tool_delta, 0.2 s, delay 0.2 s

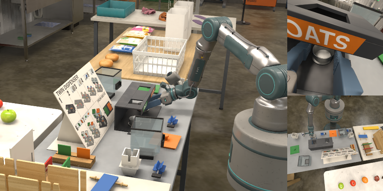R 46 852 1975, -89 41 19, 22 1 98, 66. Base. Camera 888, 2 38 92, 100 -4 0

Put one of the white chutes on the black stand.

R498500447500500500500 B500500500
